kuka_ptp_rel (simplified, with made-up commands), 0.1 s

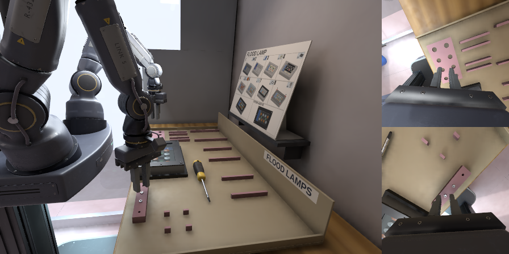R joints -19 30 -23 135 -29 18 75, 312 -204 55, 0 0 -100, -73 -68 0, 20. L joints 27 15 16 125 -37 42 -98, 342 293 120, 0 0 -100, 91 -41 0, 17. Torso joints 530. Base. Camera 369 -672 365, 15 94 -30, 99 -15 2

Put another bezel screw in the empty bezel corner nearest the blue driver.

R: PTP_REL {A1 0.09, A2 0.59, A3 -0.07, A4 -0.10, A5 -0.03, A6 -0.52, A7 0.06}
